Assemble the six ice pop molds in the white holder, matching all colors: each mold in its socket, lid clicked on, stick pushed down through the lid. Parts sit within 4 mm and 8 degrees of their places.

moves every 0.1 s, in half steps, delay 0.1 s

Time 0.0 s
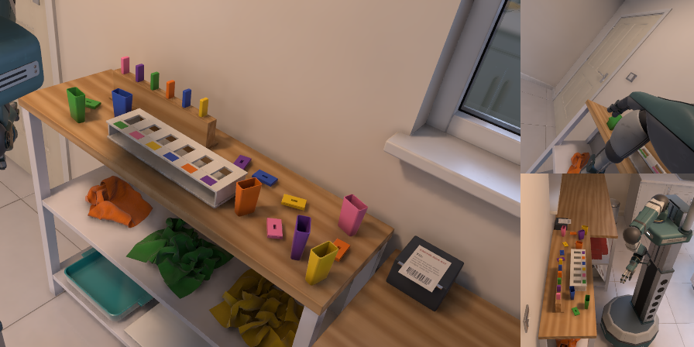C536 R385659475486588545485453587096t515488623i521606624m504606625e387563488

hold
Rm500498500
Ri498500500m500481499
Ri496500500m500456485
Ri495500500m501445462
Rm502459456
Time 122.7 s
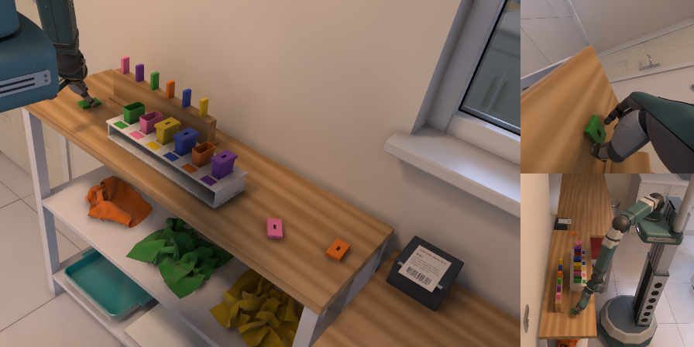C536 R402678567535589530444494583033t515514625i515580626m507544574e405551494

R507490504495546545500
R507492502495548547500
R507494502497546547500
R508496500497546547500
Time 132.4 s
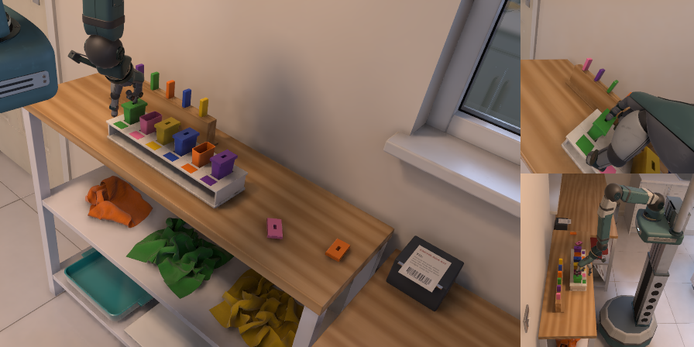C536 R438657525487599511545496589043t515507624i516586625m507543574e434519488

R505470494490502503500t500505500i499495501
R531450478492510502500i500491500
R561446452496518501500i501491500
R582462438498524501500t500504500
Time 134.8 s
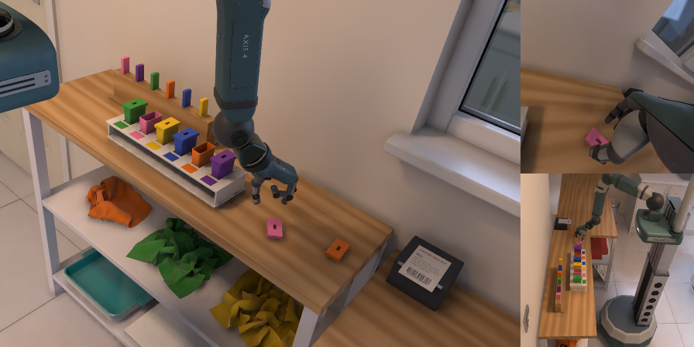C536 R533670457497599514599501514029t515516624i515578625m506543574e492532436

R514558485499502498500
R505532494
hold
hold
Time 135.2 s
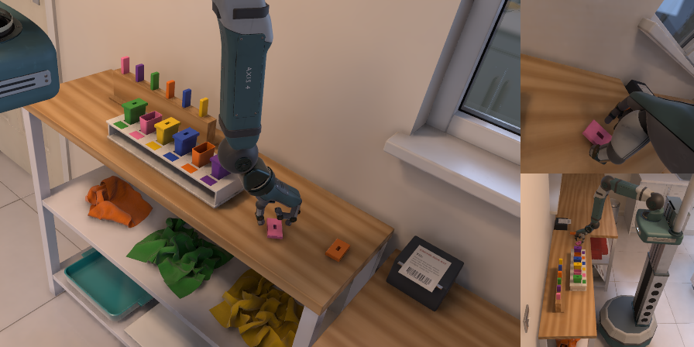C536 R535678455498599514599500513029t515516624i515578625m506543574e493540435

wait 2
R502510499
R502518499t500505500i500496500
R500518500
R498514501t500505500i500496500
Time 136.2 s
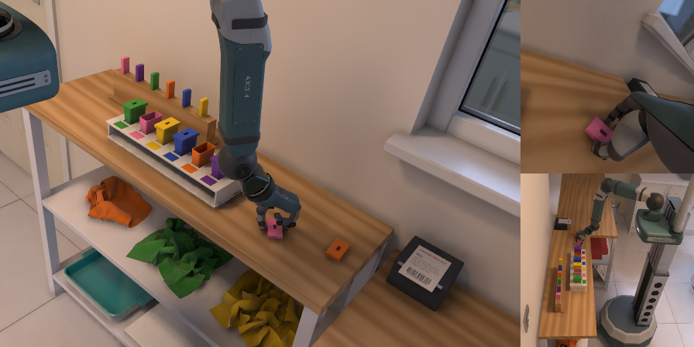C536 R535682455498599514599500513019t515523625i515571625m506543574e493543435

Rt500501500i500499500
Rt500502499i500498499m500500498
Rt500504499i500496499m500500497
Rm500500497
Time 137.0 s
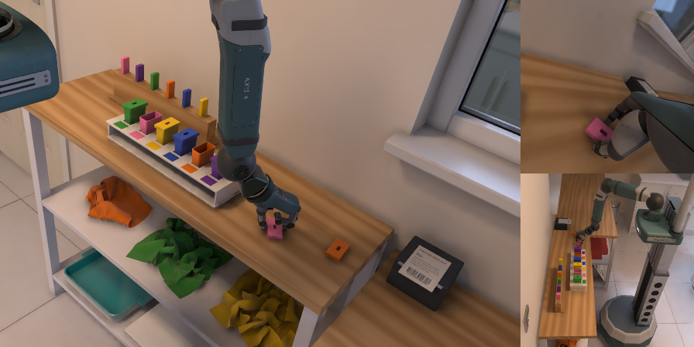C536 R535682455499598521600500503018t515524624i515570625m507543570e493544435

R496504493537544497500
R496504495536538495500
R496504495529530493500t500503500i500498500
R499502496517518495500t500501500i500499500
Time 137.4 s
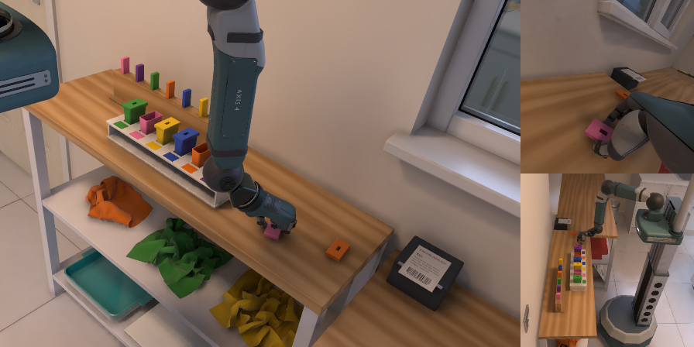C536 R535682454511590543597500476018t515524624i515570625m507543570e493549433

R499498498t500499500i500501500
Rt500496500i500503500
Rt500497500
Rt500497500
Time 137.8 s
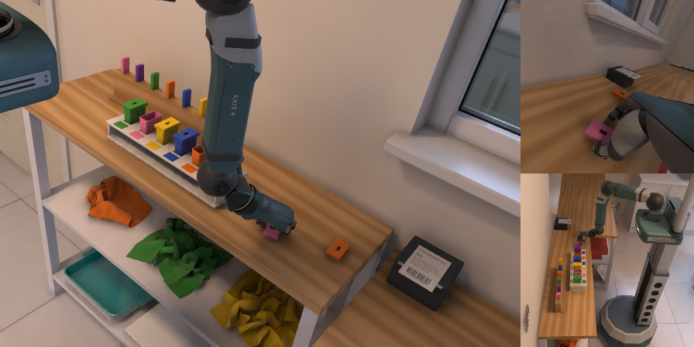C536 R535682454513588545596500473023t515521624i515573625m507543570e493549433

Rm500500502
R500498500m500500503
R501486502493494498500i500501500m500500503
R501476502486484496500t500494500i500506500m500500503
R501476504475472493500t500483500i500517500
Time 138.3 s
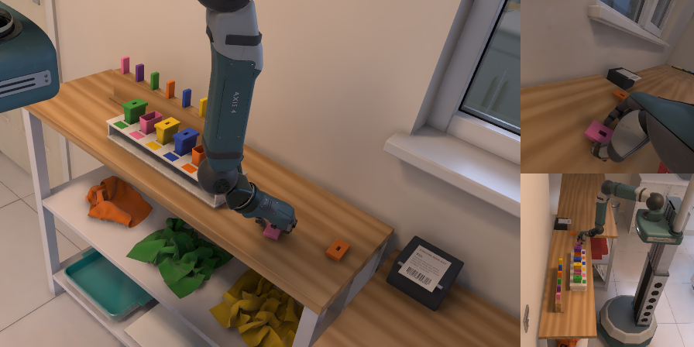C536 R535679454512590542598497478025t515519624i515575625m507543573e494546433

R500486506466460489500i500515500
R500490508461454487500
R498494507458452485500
R498494507458454485500
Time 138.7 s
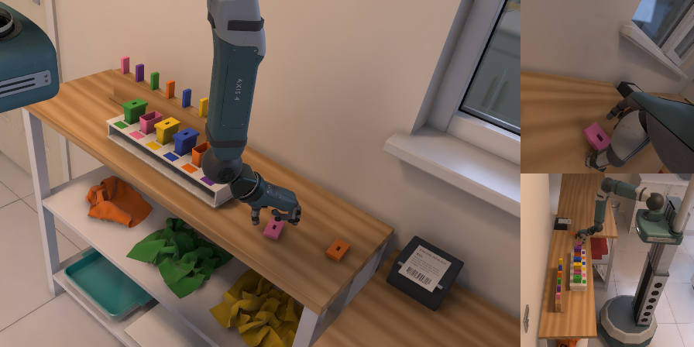C536 R535677455511598519598487511048t515504624i515590625m506543574e493543435

R496494507458454485500
R496496507458454485500
R496500507460454485500
R496504507460454485500
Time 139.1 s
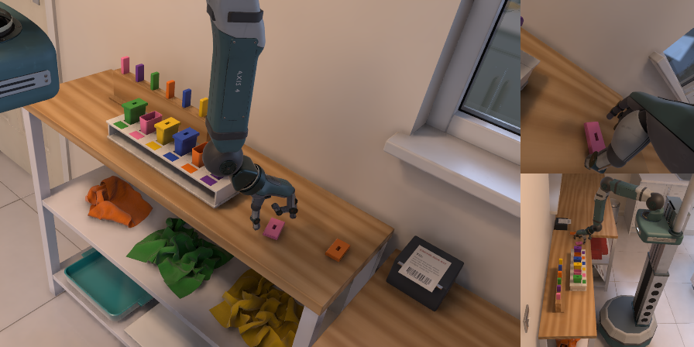C536 R534676455520598495587485547049t515503624i515590625m506543574e492541438

R495506506459454483500
R495508504460454485500
R495508504462458486500
R497508503469464488500
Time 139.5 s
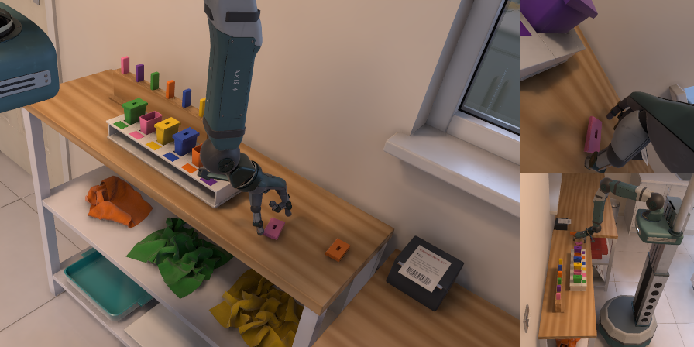C536 R534678455535590476565494576049t515503624i515590625m506543574e491542440

R499506502476474490500
R498502501488486493500
hold
R500500500
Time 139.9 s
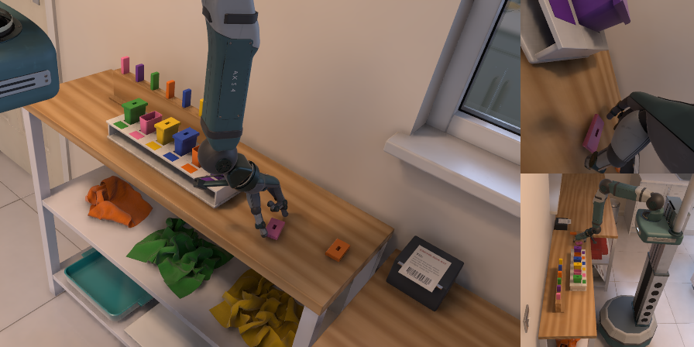C536 R534678455543586472555500583049t515503624i515590625m506543574e491543441

R500500500500500500500
R500502500
R500510500
R500518500501500502500t500505500i500494500
R500516500
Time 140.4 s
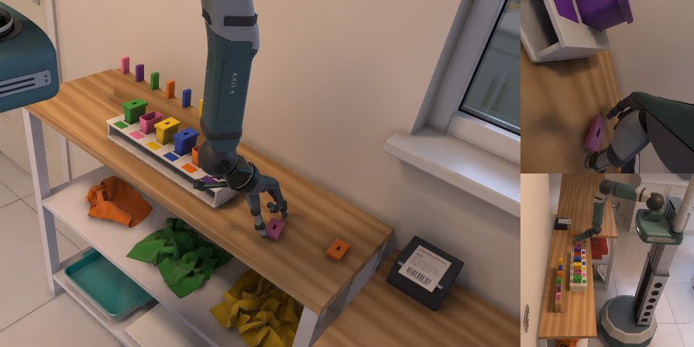C536 R534680455543586471555500583047t515504624i515589625m506543574e491545441

R500510500i500495500
R498506501t500504500i500495500
R500504500t500504500i500495500
R500502500t500504500i500495500
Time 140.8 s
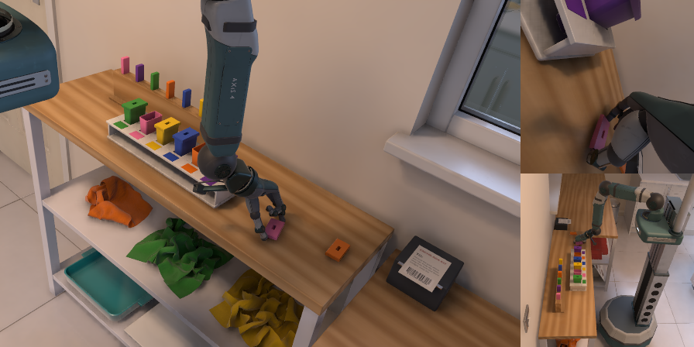C536 R534682455543586471555500583039t515509624i515582625m506543574e491547441

Rt500501500i500499500
Rt500502500i500497500m500500498
Rt501503500i501496500m500500497
R500500500502502501500m500500497
R504500499509512510500m500500497
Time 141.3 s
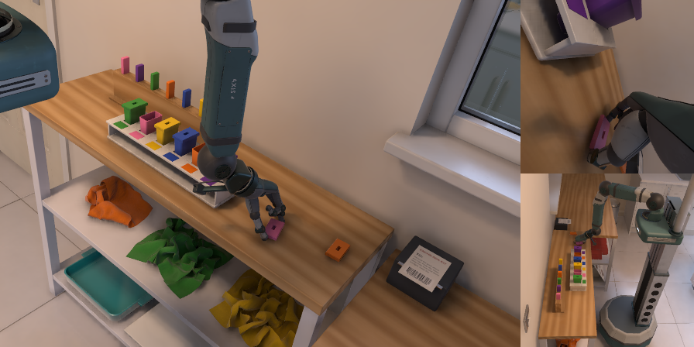C536 R534682455542586472556500583038t515509624i515581625m507543572e491547441

R506500498516524520500
R508500498523536527500
R508500498528542529500
R507500496529546527500
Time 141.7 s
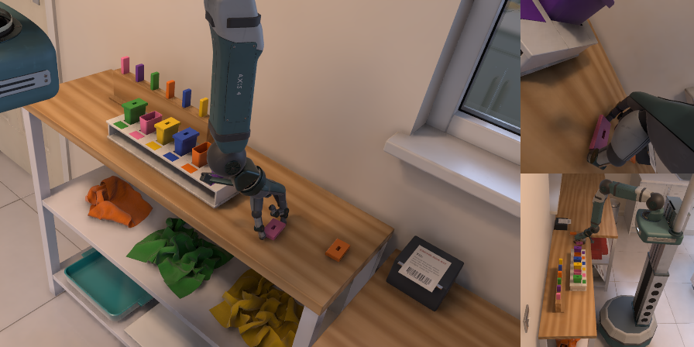C536 R534682455521595478574500568038t515509624i515581625m507543570e492544439

R505500496530548522500
R505500494530550518500
R505500494532550515500
R502500493533550513500
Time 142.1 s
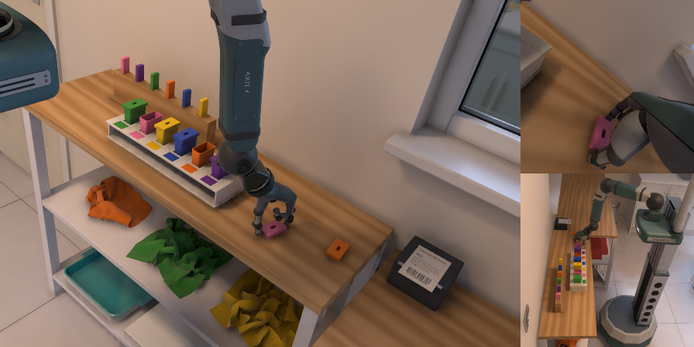C536 R535682455502600496593500538038t515509624i515581625m507543570e492543437

R502502493534550509500
R500502492535550506500
R498502492535548504500
R498502492534542500500
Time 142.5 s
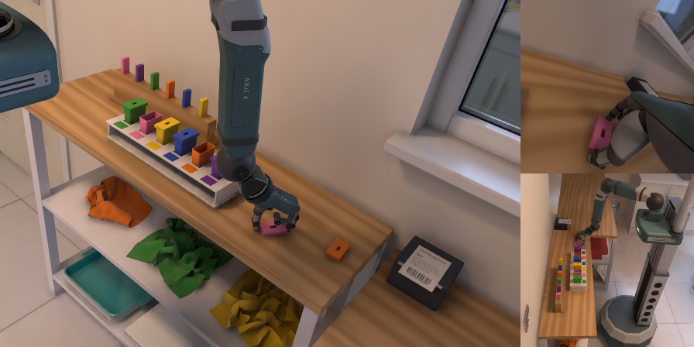C536 R534682455499598521600500503038t515509624i515581625m507543570e493544435

R498502494527534498500i500498500
R499500498516520499500t500501500i500499500
R500498500t500499500i500501500
Rt500496500i500503500
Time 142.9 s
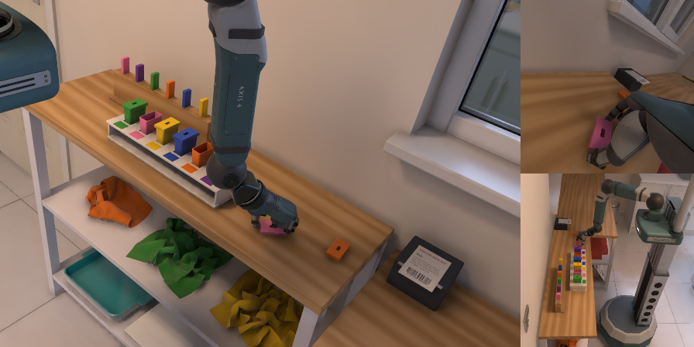C536 R534682454504594534599501487039t515508624i515582625m507543570e493546434

Ri500503500
Ri500504500
Rt500501500i500503500m500500502
Rt500505500i500495500m500500505
R498500501i500495500
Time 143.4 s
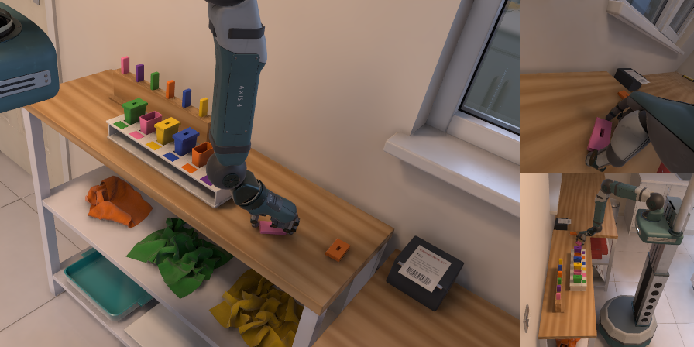C536 R535682454504594534599500487043t515506624i515586625m507543571e493546434

R495500504t500505500i500495500
Rt500499500i500499500
Rt500503500i500496500m500500499
Rt500507500i500492500m500500497
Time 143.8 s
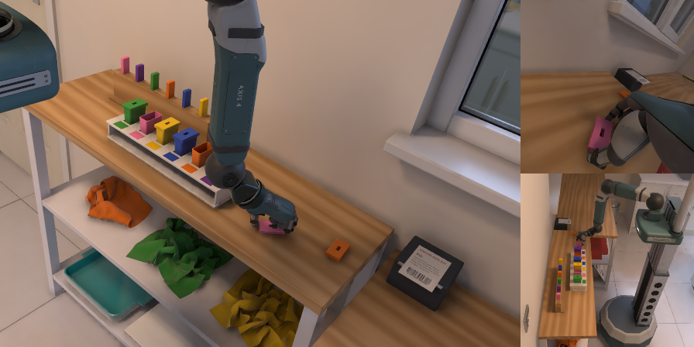C536 R534682455504594534599501487039t515509624i515582625m507543575e493546434

Rt500511499i500489499
R500496500499500498500m500500497
R498472501t500512499i501489499m500500497
R495444504500500500500m500500497
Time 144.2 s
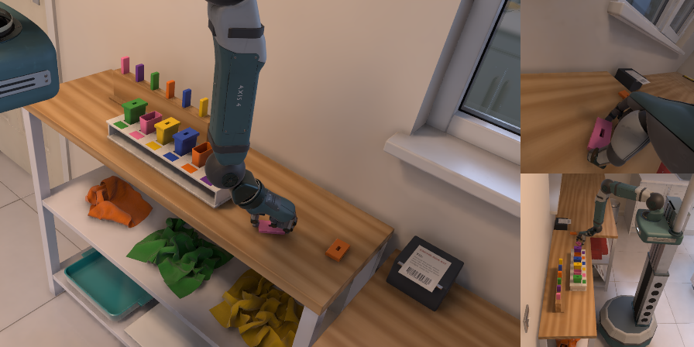C536 R534680455504594534599500487036t515510624i515580625m507543571e493544434

R488418514500496500500m500500497
R474406525500494500500m500500497
R459410537500490500500
R446420550500486500500m500500497
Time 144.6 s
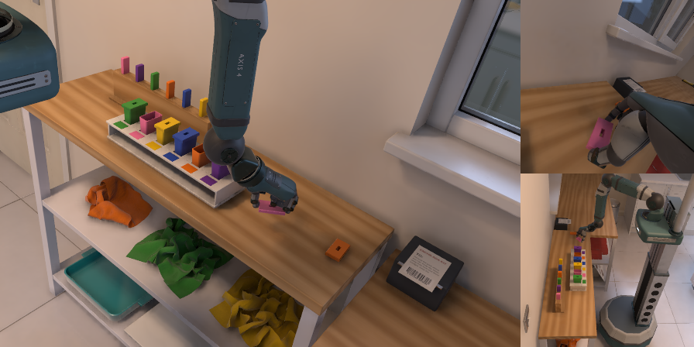C536 R530664458504594534600500490036t515511624i515579626m507544567e490526437

R434436559500482500500
R428450567501478502500
R422466574499476502500m500501498
R421476576501476502500
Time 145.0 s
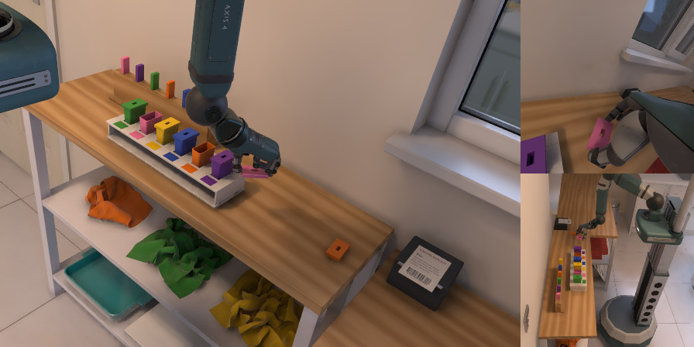C536 R514651472498594534600500506036t515511624i515579626m507544564e483514446

R417486577500474500500
R417490577500474500500
R415496578500472500500
R415500578501472502500
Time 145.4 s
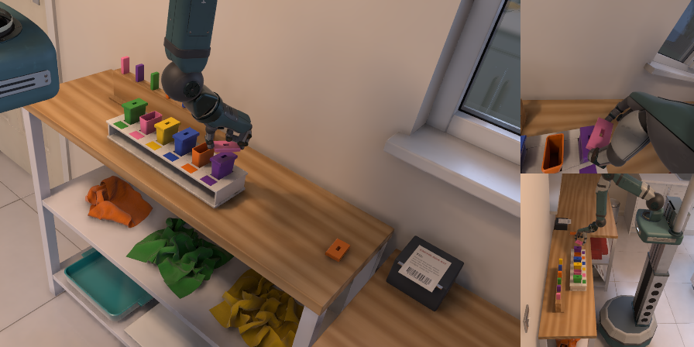C536 R499648485492594533597500522036t515511624i515579626m507545563e474512458

R415504578501472502500
R417506577501472502500
R417506577500472500500
R417506577500472500500
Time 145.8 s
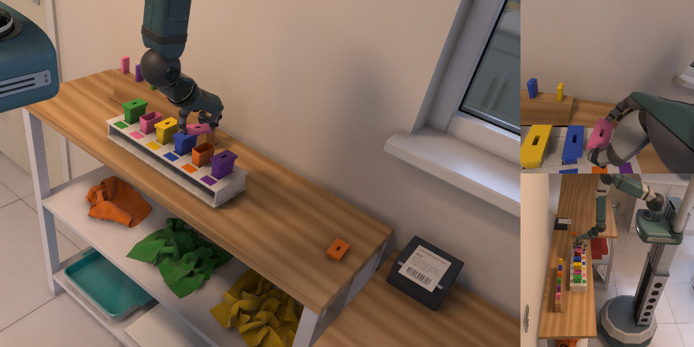C536 R480649502485594530590500544036t515511624i515579626m507545563e463513470

R414510576501474502500
R414512576501474502500
R421516572502476499500
R429520563502478499500
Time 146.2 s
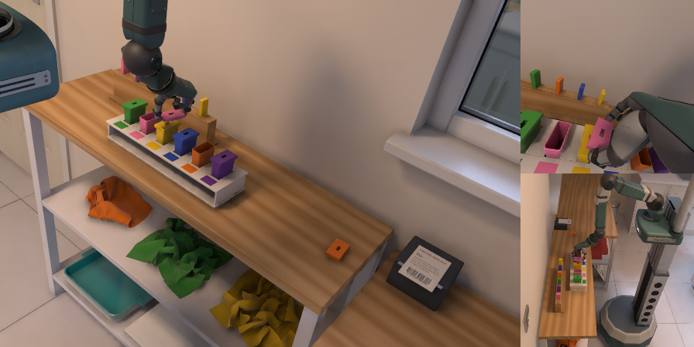C536 R465651515480594527581501558036t515511624i515579626m507545563e451515479

R445526546500484500500
R465526529500490500500
R483518513
hold
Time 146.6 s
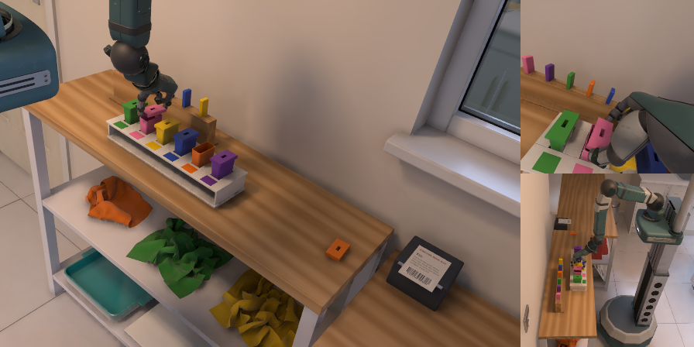C536 R455657524478594525575500566036t515511624i515579626m507545563e445520484

hold
hold
R500504500500500500500
R500510500499498498500
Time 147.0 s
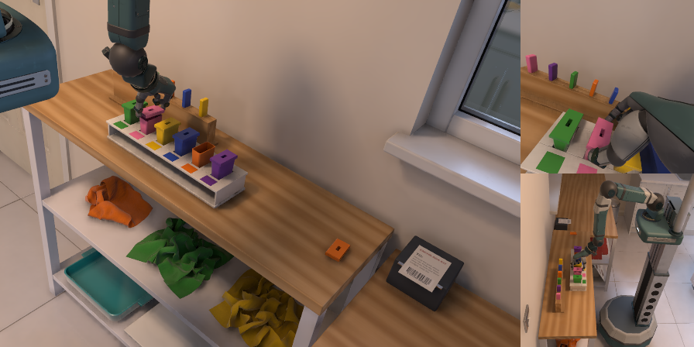C536 R455657524477594525575500567036t515511624i515579626m507545563e445521484

R499512498
R499510498t501508500i501492499
Rt500503500i500497500
Rt500499500i500501500
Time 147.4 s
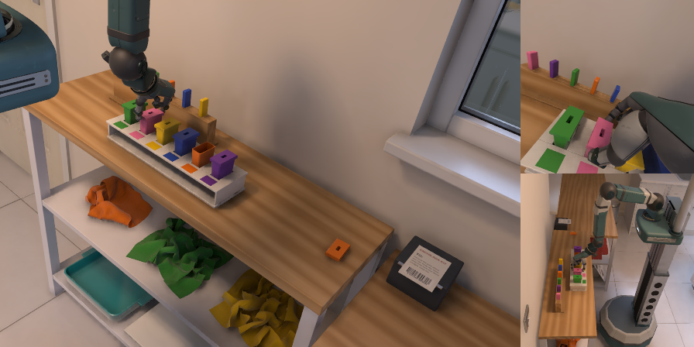C536 R455659524478594525574500567037t515510624i515580626m507545563e445523485

Rt500497500i500503500
Rt500495500i500505500
hold
Rt500499500i500504500m500499503
R500496500t500501500i500502500m500500506
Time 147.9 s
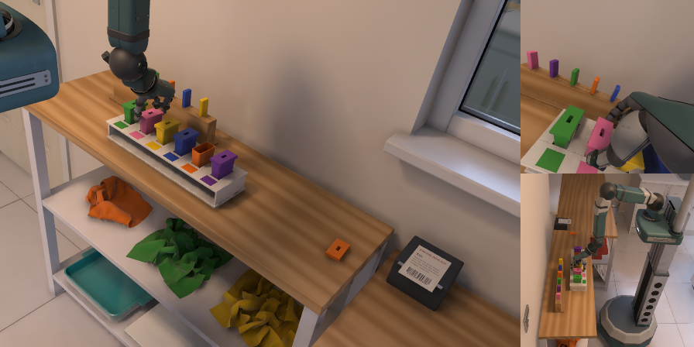C536 R455659524478594525574500567044t515506624i515585626m507545563e445523485

R500484500m500499507
R497472497m500500506
R474476475500496500500m500500505
R451490456500494500500
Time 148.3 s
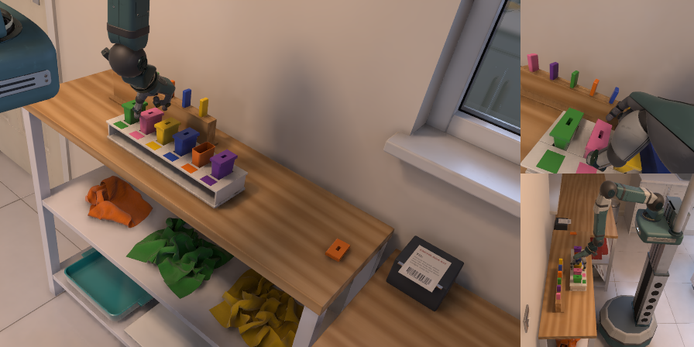C536 R453655522478594524573500568043t515507624i515586626m507544572e444519484

R461504466
R483514486500498500500
R498520499m500500501
R500522500
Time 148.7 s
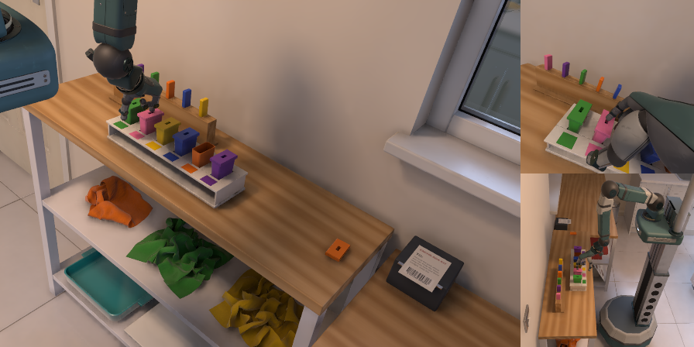C536 R448657517477594524572499570043t515507624i515586626m507544574e443520485

R498524499
R498528501
Ri498500500
R496526501
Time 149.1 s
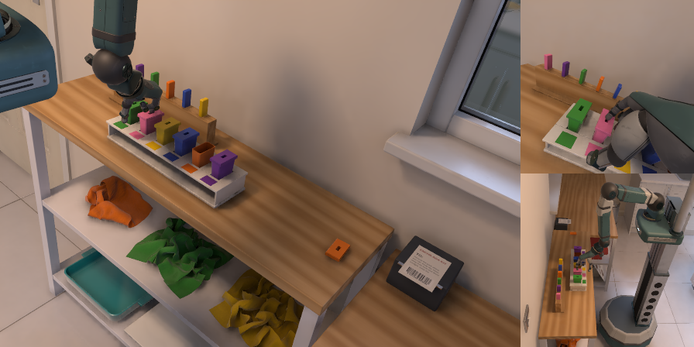C536 R448658517479594527572496570043t515507624i517585625m507544574e443523485

Ri497501500
hold
R494520502i496502500
R496496501
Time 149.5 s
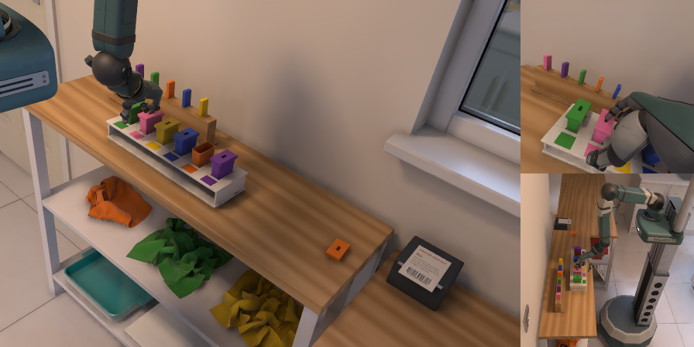C536 R448658517479594528572495570043t515507624i517585625m507544574e443523485

R499470498491500505500t500497500i495505500
R523444487493502498500i496505500
R550434466494504493500i500503500
R573452451493508490500i502500500
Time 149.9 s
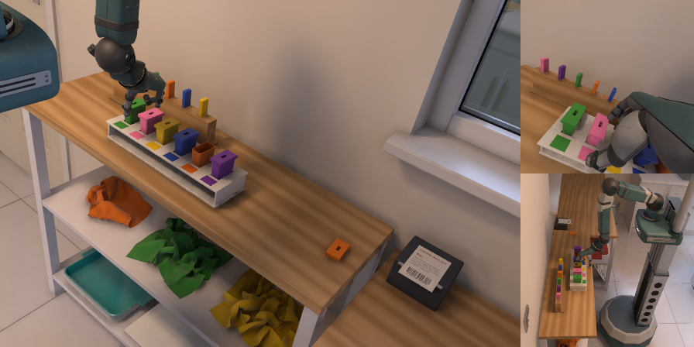C536 R453648514481595524573497569048t515505624i513591625m507544574e446512481

R586476445492508488500
R592494445492508486500
R594500445493508483500
R593506441490506482500
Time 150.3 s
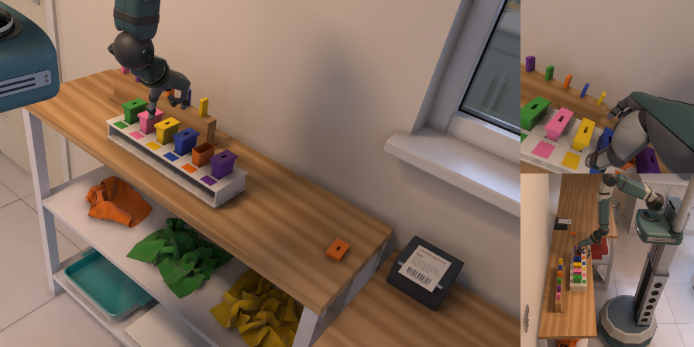C536 R472645503492598520576493564047t515504624i515590625m507544574e457509472

R593510441488504483500
R593514443487502483500
R593516443487502483500
R593518441484500482500
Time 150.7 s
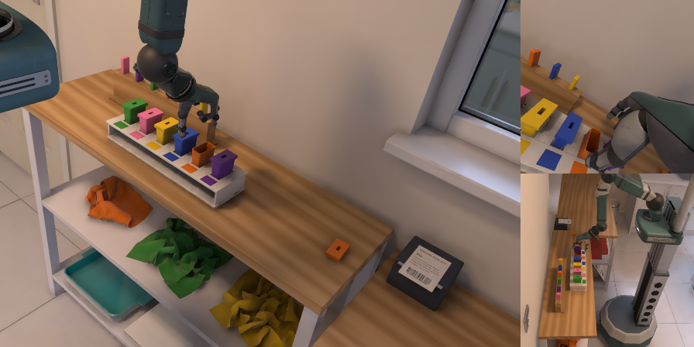C536 R491648491504599511576489564047t515504624i515590625m507544574e469511463

R593518441484498482500
R593520443484498482500
R592522443482498482500
R592522443481496485500
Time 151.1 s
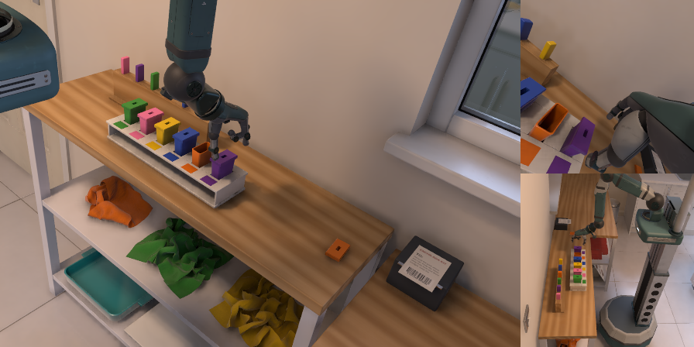C536 R511652479517599500574488566047t515504624i515590625m507544574e478516454

R592524443481496485500
R592524443481496485500
R589526442481494485500
R590528444479494487500
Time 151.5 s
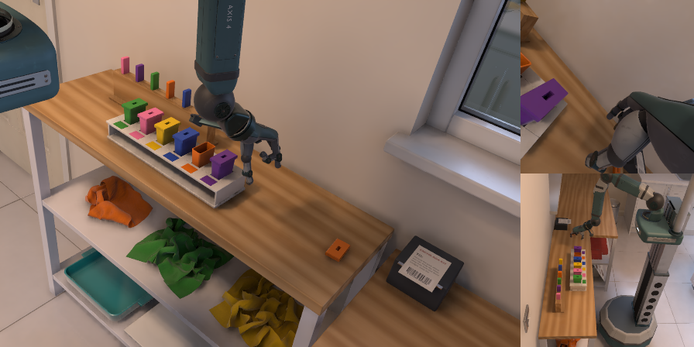C536 R530658468527595487570490570047t515504624i515590625m507544574e486522446

R590528444480496489500
R590530444482496489500
R588532444483496491500
R586536445483496491500
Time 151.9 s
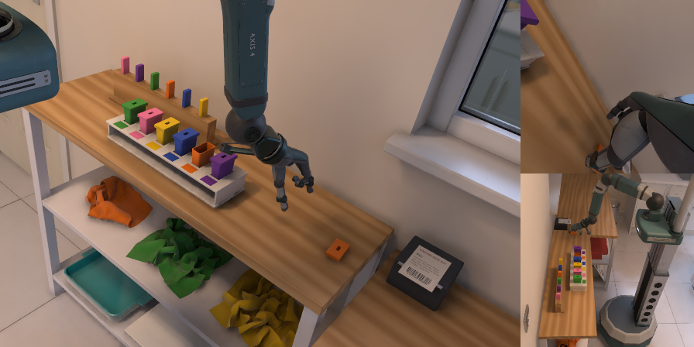C536 R549664456535590475567494574047t515504624i515590625m507544574e491531437

R584540447485498492500
R577546452488498493500
R569548458488498495500
R548546471491498497500
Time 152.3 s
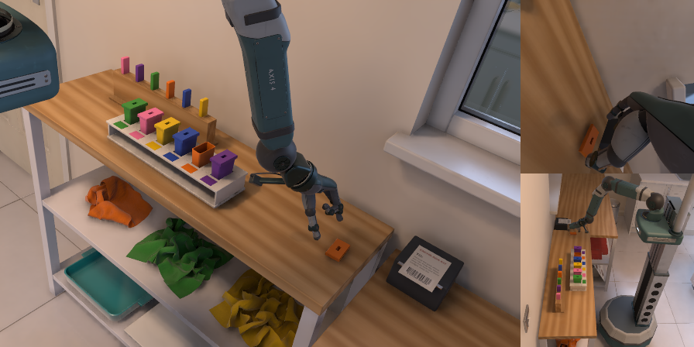C536 R566673446539586467566499575047t515504624i515590625m507544574e494545430

R526540484495498497500
R510524493
R501508498499500498500
R498500501
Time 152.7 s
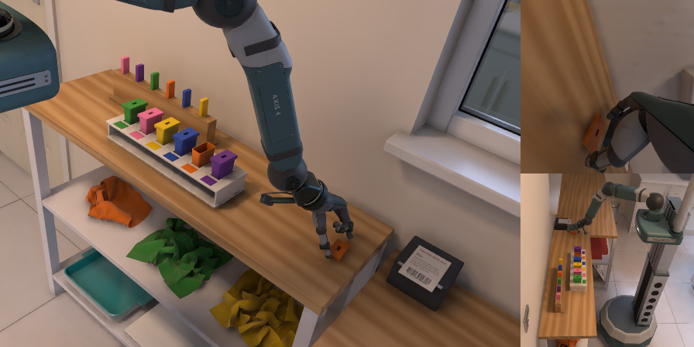C536 R569678443540584465566500575047t515504624i515590625m507544574e494552429

hold
R501502502
R501508502
R498516501t500505500i500494500
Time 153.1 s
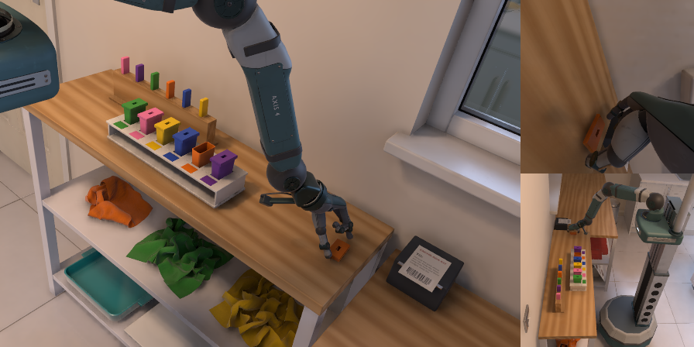C536 R569679444540584465566500576047t515504624i515590625m507544574e494553429

R498516501
R500512500i500494500
R500508500t500504500i500494500
R500504500t500504500i500495500
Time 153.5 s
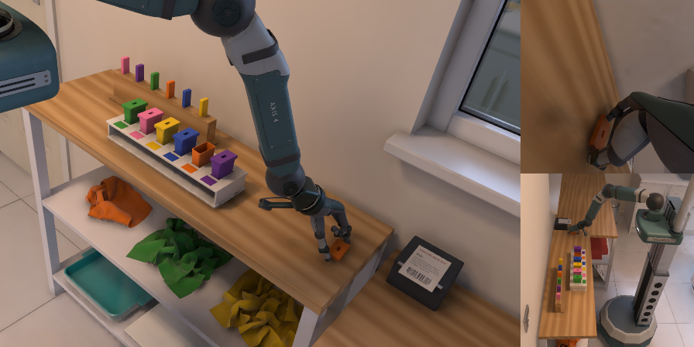C536 R569682443540584465566500576038t515510624i515582625m507544574e494556429

Rt500504500i500495500
Rt501502500i501497500m500500499
Rm500500498
Rm500500497
Rt500504500i500496500m500500497
R504500499511512509500m500500497
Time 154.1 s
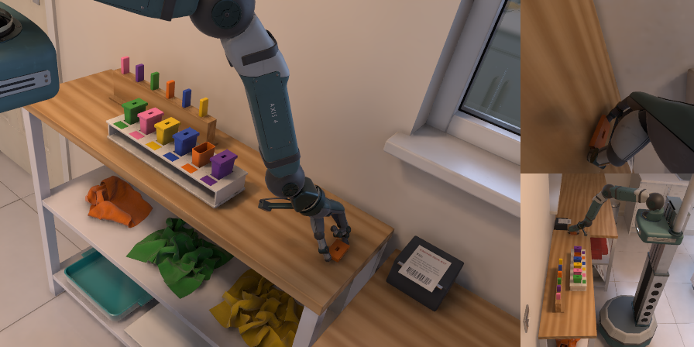C536 R569682444540585465566500575037t515510624i515580625m507544571e494556429

R506500498523528520500
R508498498531540528500
R507498496536548529500
R507498496537552524500
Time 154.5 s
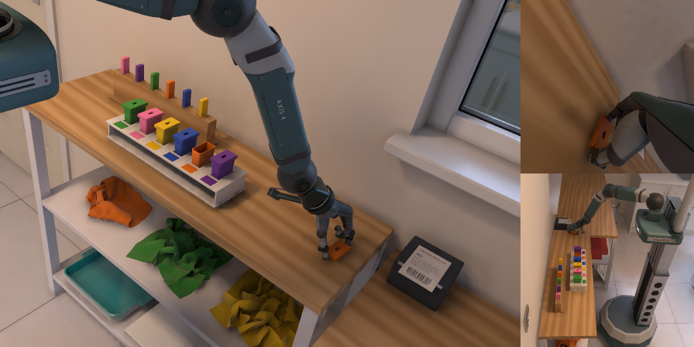C536 R570682443514597478586500552037t515510624i515580625m507544570e494555427

R507500494537554518500
R504500493533548513500
R503500495528540508500t500503500i500498500
R501500498516524506500t500501500i500499500
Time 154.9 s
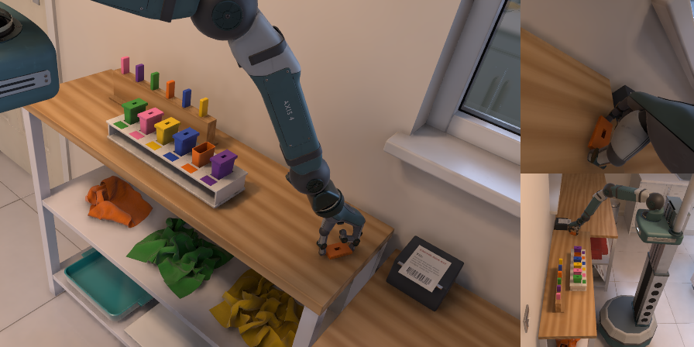C536 R570682443501600496597500524037t515510624i515580625m507544570e495556425

R499498498t500499500i500501500
Rt500497500i500503500
Rt500496500i500504500
hold
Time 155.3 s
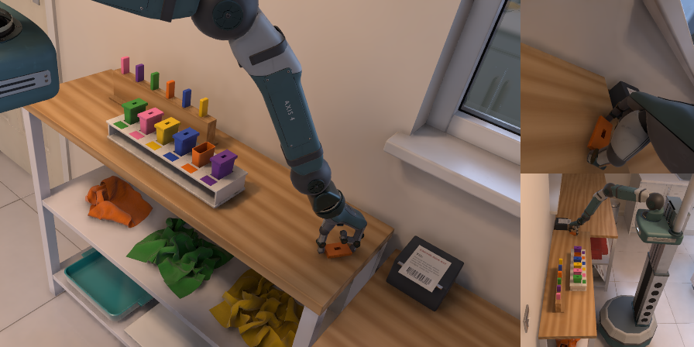C536 R570682443500600499598500520043t514507624i515584625m507544570e495555425

Rt500499500i500503500m500500502
Rt501505500i501495500m500500505
R498500501i500495500
Ri500495500
R498500501t500499500i500499500
